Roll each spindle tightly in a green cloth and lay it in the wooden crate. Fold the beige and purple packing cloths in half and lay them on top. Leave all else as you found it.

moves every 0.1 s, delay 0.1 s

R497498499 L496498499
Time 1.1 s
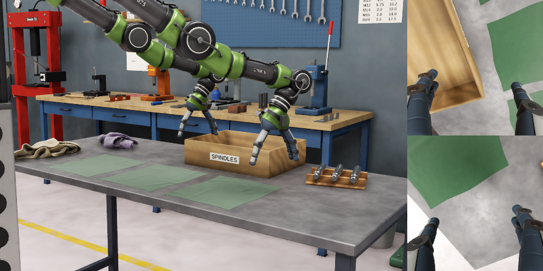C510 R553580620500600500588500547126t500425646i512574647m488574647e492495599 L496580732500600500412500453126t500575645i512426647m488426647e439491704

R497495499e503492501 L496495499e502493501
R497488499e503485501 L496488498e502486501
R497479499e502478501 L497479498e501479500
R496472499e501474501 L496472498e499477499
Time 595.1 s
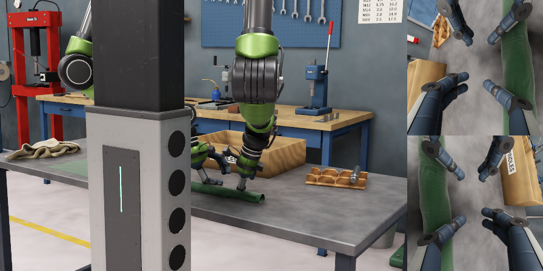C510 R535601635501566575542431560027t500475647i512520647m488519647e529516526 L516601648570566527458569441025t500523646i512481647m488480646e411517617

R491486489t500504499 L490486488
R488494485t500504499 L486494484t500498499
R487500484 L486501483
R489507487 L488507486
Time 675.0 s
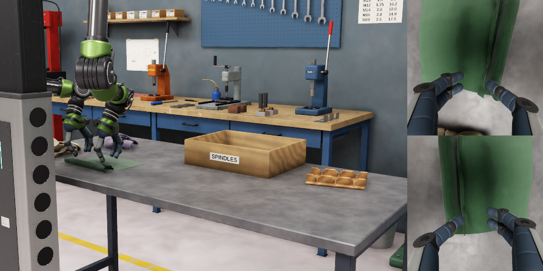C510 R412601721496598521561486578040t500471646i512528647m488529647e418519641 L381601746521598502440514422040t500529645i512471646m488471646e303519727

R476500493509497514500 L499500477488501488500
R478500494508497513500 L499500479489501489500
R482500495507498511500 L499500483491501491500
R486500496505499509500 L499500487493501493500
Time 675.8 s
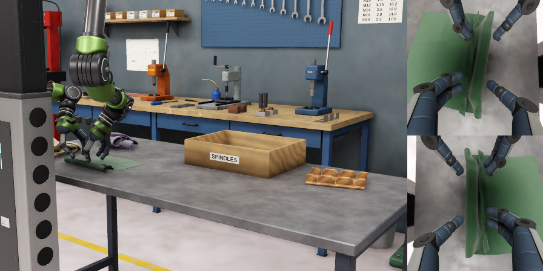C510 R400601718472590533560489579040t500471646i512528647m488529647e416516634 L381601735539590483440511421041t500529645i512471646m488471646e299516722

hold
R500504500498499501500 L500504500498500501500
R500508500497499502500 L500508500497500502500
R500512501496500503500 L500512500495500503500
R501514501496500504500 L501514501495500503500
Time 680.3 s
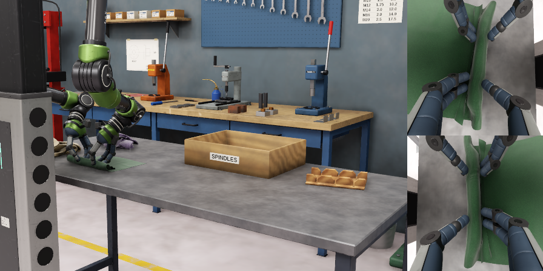C510 R402606721460590517560512579021t500481645i512519647m488520647e415522650 L383606737528590466440488421022t500520645i512482647m488480647e314522727

R506497507 L506497507501500499500
R506497507501500499500t500497500i500501500 L506497507501500499500
R506497507501500499500 L506497507502500499500
R506498507502500499500t500501500 L506498507502500499500t500499500
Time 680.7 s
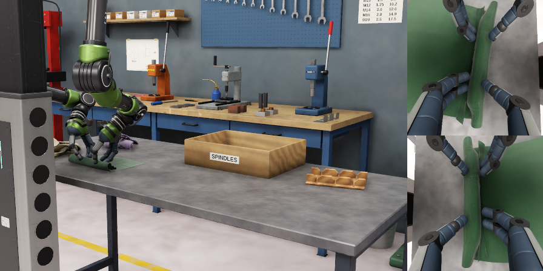C510 R404605723461590518560510580025t500478645i512520647m488520647e415522651 L385605740529590467440490420021t500519646i512482647m488481647e315522727

R506498507503500498500t500501500 L506498507502500498500t500502500i500498500m500499500
R506499507 L506499507502500498500t500503500
R506499507503500498500 L506499506503500498500
R506499506502500498500 L506499506503500498500
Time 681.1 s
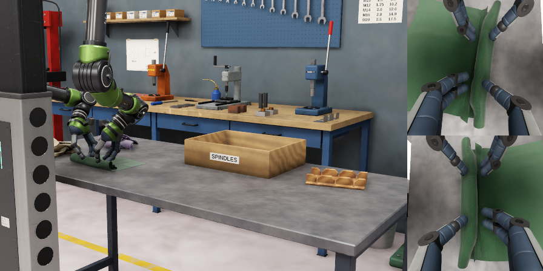C510 R406604726463590521560506580025t500478646i512520647m488520647e415522652 L387604742530590470440493420024t500522646i512480647m488480647e316522728

R505499506502500498500 L505499506503500498500
R504500505502500498500 L505500506
R503500505 L504500505502500499500
R503500504502500499500t500501500 L503500503502500499500t500499500
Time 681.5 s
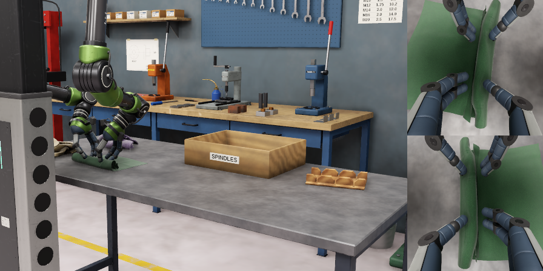C510 R408604728464591523560503580025t500478646i512520647m488520647e415522653 L389604744532591472440497420026t500523646i512480647m488480647e316522728

L502500502
Lt500498500
hold
Lt500498499
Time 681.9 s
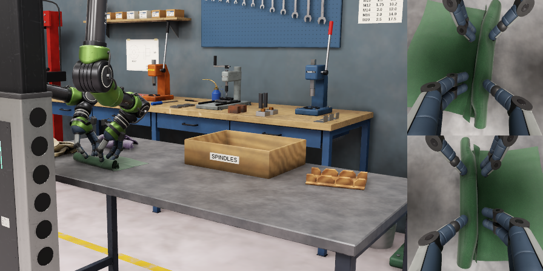C510 R409604729465591524560502580024t500478646i512520647m488520647e415522653 L390604745532591473440498420025t500522646i512480647m488480647e316522728

hold
hold
hold
hold
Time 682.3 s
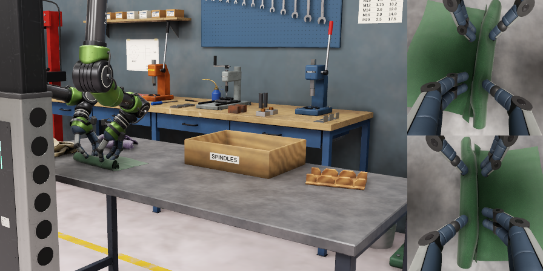C510 R409604729465591524560502580024t500479646i512520647m488520647e415522653 L390604745533591473440498420024t500521645i512480647m488480647e316522728

R500499499503504497500 L500499499503504497500
R499498498506508494500 L500498499506508495500
R498497497511508491500 L500496498511508491500t500500501
R498496497514505488500 L500496498514505488500
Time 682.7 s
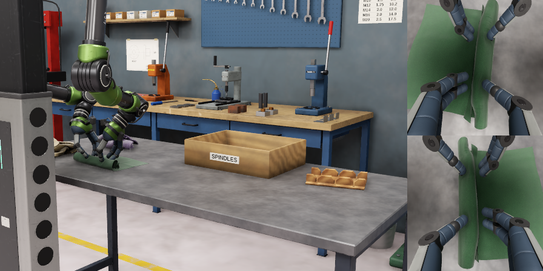C510 R409604729470591529564497577024t500479646i512520647m488520647e414522651 L390604745534591475436503423024t500521645i512480647m488480647e315522728

R498495497516502486500 L499495497516502486500
R498495498517501485500 L499495498517500485500
R498495499518500485500 L499495498517500485500
R498496500518500485500 L500496498517500485500
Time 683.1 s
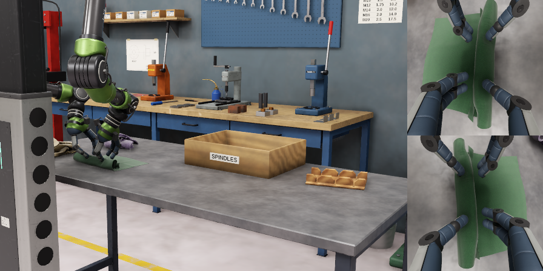C510 R409603728484588545564474573024t500479646i512520647m488520647e414518639 L390602745547588490436526428024t500521646i512480647m488480647e306519724

R499496500518500485500 L500496499517500484500
R499496501518500485500 L501497499518500484500
R499497500517500485500 L501497499517500485500
R499497501516500486500 L501497499516500486500
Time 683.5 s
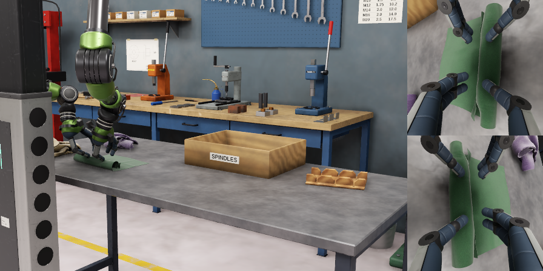C510 R409601729497580560558453566024t500479646i512520647m488520647e421513628 L390601745560580504442547434024t500521646i512480647m488480647e294515724

R499498501514500488500 L501498500513500488500
R500499502511500491500 L502499500511500490500
R501500504508500494500 L503501502508500493500
R503502505505500496500 L504502504505500495500
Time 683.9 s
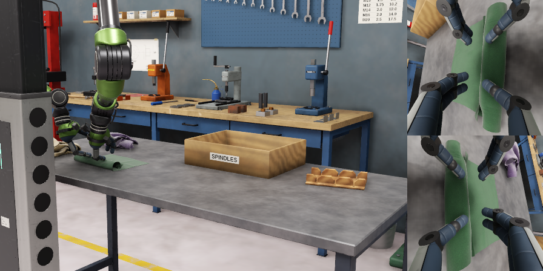C510 R409600729508568573549434556024t500479646i512520647m488520647e435511626 L391600745571568517450566444024t500521646i512480647m488480647e286511730

R504503505 L504503505t500501500
R504503505t500499500 L504503504
Lt500502500
R501502502t500497501 L502502502
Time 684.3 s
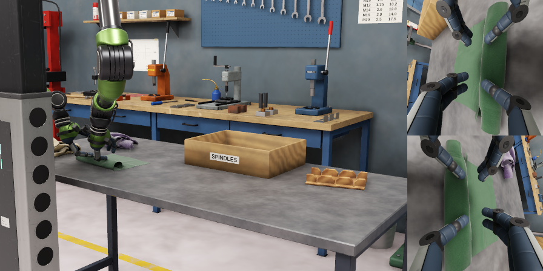C510 R410601731510565575548431554022t500481645i512520647m488520647e436511627 L392601746573565519452569446022t500519645i512480647m488480647e285511731

Lt500504501
Rt500496501 Lt500504501
Rt500495501 Lt500505501
hold
Rt500494502 L500498500500501500500
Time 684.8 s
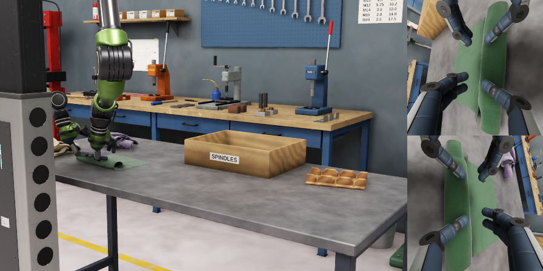C510 R410601731510565575548431554022t500481645i512520647m488520647e436511627 L393601746573565519452569446022t500519645i512480647m488480647e286511731

R501502500 L500493501500502500500t500506502
Rt500494502 L501491501
R500503500t500494502 L502492503500502500500t500502501
Rt500493502 L505496504t500498500
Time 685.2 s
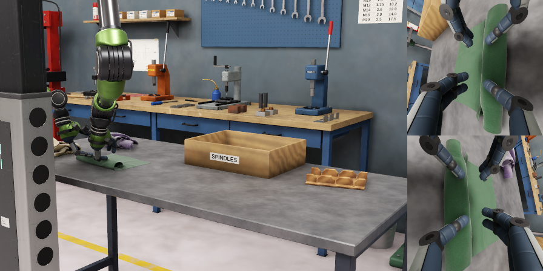C510 R410601731510565575548431554022t500481645i512520647m488520647e436511627 L393599746574565518452569447027t500524646i512480647m488480647e285511730

L507497508t500497499
Rt500492502 L510499510t500497499
R501502501 L511502511
Rt500491502 L509506509
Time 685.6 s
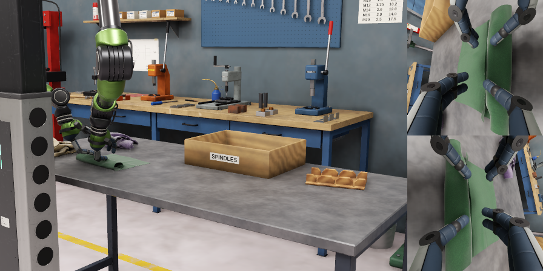C510 R410601731510565575548431554022t500481645i512520647m488520647e436511627 L395598748574565517451570447025t500522646i512480647m488480647e287512727

L506509506
L503509503
Rt500491503 L501508501
R500500500
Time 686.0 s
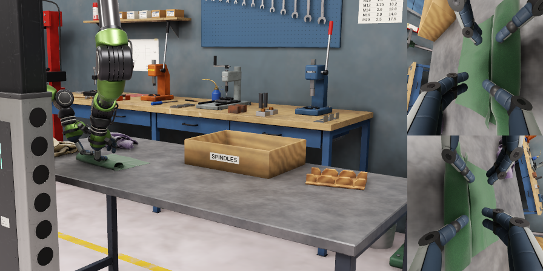C510 R410601731510565575548431554023t500480645i512520647m488520647e436511627 L397600750574565517451570447024t500522645i512480647m488480647e291514726

R500495500500502500500t500490503
R501492501t500491502
R502493503500502500500 Lt500503501
R504495505t500503499 Lt500504502
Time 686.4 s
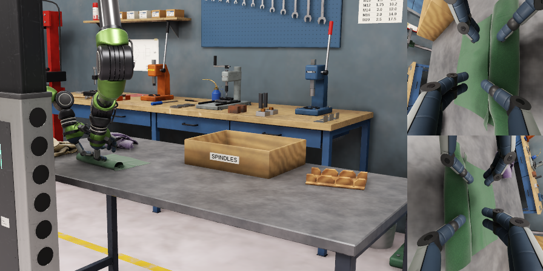C510 R410600731511565575548431553030t500472647i512520647m488520647e437511626 L397601750574565517451569447021t500519645i512480647m488480647e292514726

R507496507t500507498
R508498508t500507498 Lt500505502
R509502509
R507506508 Lt500506501
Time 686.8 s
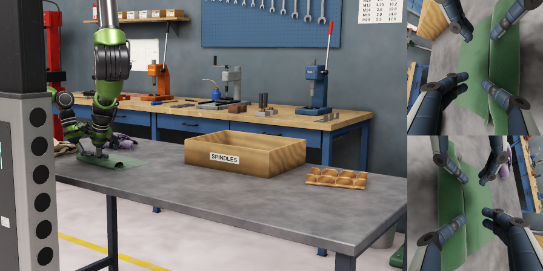C510 R411598733512565575549431553027t500475646i512520647m488520647e433511626 L397601750574565517451569447022t500519645i512480647m488480647e292514726

R505508505t500501500
R503509502 Lt500506501
R501508501 Lt500507501
hold
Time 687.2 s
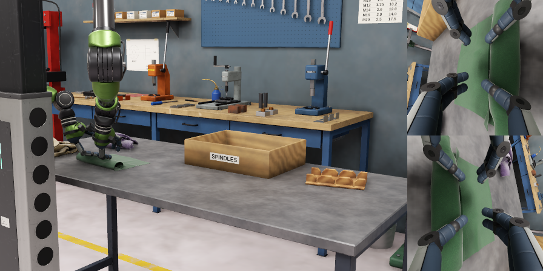C510 R414600735512565575549431553024t500478645i512520647m488520647e429512627 L397601751574565517451569447022t500520645i512480647m488480647e292514726

R500503500 L499502500
Rt500497501
Rt500496501 Lt500507502
Rt500495501
Lt500508502
Rt500494502
R502502501 L500503501
R504503503t500493502 L502503503
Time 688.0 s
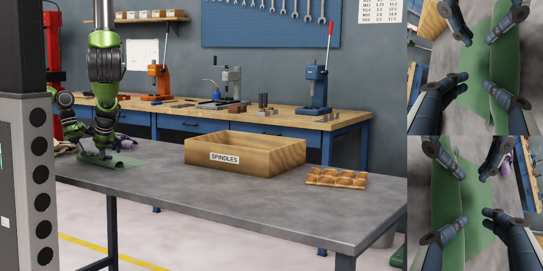C510 R414601735512565575549431553022t500481645i512520647m488520647e429513628 L397601751574565517451569447023t500521645i512480647m488480647e292514726

R506503506 L505504506
R509504509t500493502 L508504509t500508502
R511504511t500492502 L510504512
R512504512 L511505513t500509502
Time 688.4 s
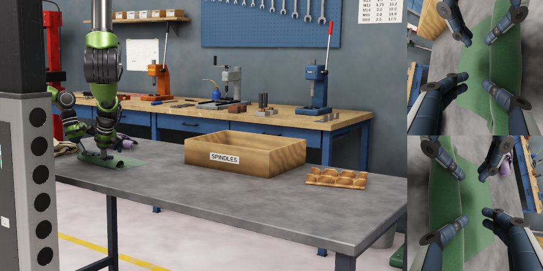C510 R415601737511565575549431553022t500481645i512520647m488520647e426513628 L398601752574565517451569447023t500521645i512480647m488480647e294515725

R512504511 L511505513
R512505511t500492501 L511505512
R512505511t500492501 L510505512t500507501
R511504511 L511504512
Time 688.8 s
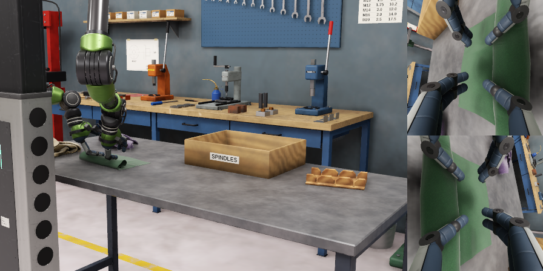C510 R419602741511565575549431553024t500479646i512520647m488520647e421515631 L402602756574566517451569447026t500523646i512480647m488480647e298517724

R511504511 L510504512
R511504511 L510503511t500503500
R510503509t500498500 L509503510t500501500
R508503508 L507502507t500498500
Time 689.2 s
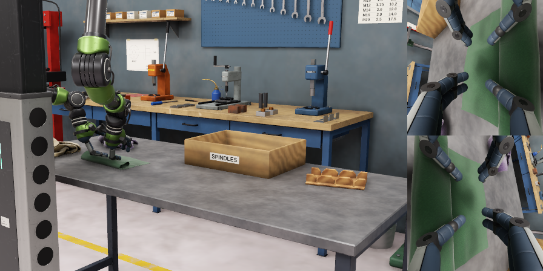C510 R422602744511566574549431553028t500474646i512520647m488520647e417517635 L405602759573566517451569447030t500527647i512480647m488480647e303518725

Rt500501500 L505502505t500497500
Rt500502500 Lt500496499
Rt500503500 Lt500497499
Lt500497499
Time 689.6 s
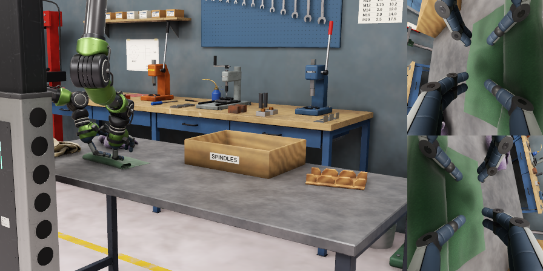C510 R424603746511566575549431553028t500475646i512520647m488520647e416517637 L408603762574566517451569447028t500525646i512480647m488480647e305519725

Rt500502499 Lt500498499
Rt500502499
Lt500498500
Lt500499500
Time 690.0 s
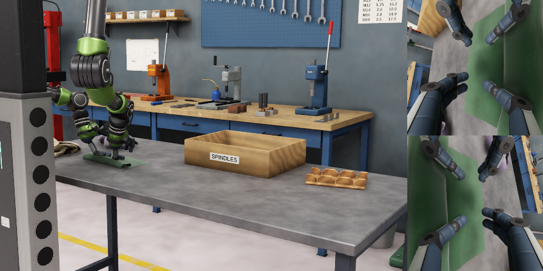C510 R424603746512565575549431553025t500478645i512520647m488520647e416517637 L408603762574565517451569447024t500522645i512480647m488480647e305519725

R500497500t500496500i500504500m500504500 L499497500
R500492500t500495500 L499492500
R499487499499501500500t500494500i500504500 L496486501500499501500t500501500
R497483498497501501500t500497500 L493482503500499503500
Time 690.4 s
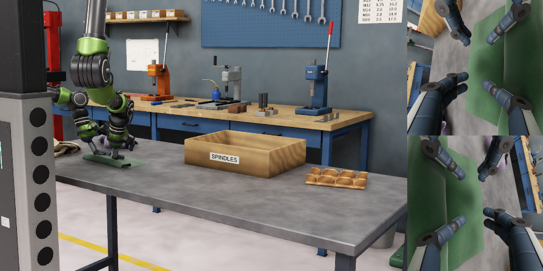C510 R424602746512565575549431553031t500475645i512523647m488523647e416517637 L407602762574565517451569447023t500521645i512480647m488480647e305519725

R495483497494502502500t500499500 L485482507499497506500
R493487496490503503500t500501500 L477485511498496509500
R491492496487505504500 L471490514498494512500
R490495496485506504500 L467493516498494514500
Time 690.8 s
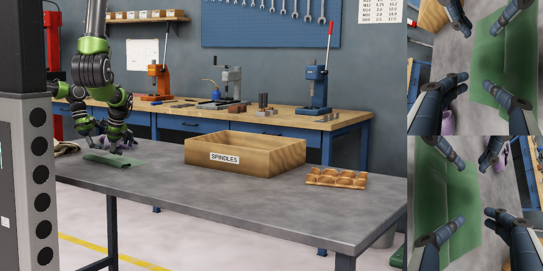C510 R423597745512571569552436557033t500474645i512524647m488524647e417517636 L402596764568570519448565445024t500522645i512480647m488480647e303518723

R489497495484506504500 L467494516498494514500
R490497496483505505500 L466494517497494514500
R488499497483505505500 L467495516498493514500
R485501498481505504500 L469495515499492515500
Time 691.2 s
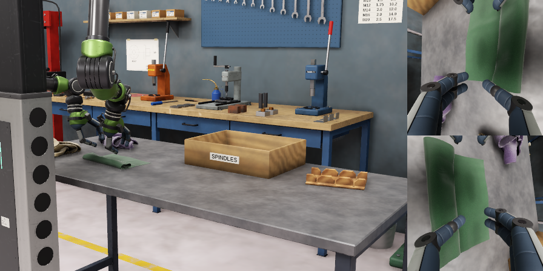C510 R419596743512583555558449564033t500474645i512524647m488524647e420519640 L391595770555581521443555439024t500522645i512480647m488480647e304517718

R482504500480505503500 L471496514500492515500
R479505503479505502500 L474496514501491515500
R478507505479504502500 L475497513501491514500
R479507506480504501500 L478497513501492513500
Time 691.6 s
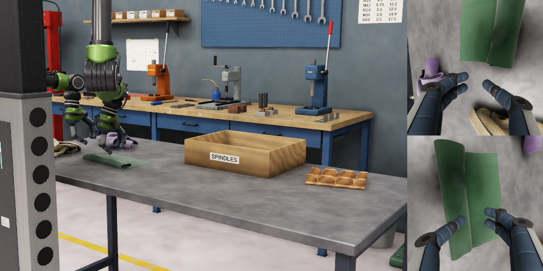C510 R414598743512593535564466569033t500474645i512525647m488524647e422522650 L381594774539589525440545434024t500522645i512480647m488480647e306518716

R481506505482503501500 L481497511501493511500
R485505504485503501500 L485498508501495509500
R490503502490502501500 L489498505501496506500
R494502501
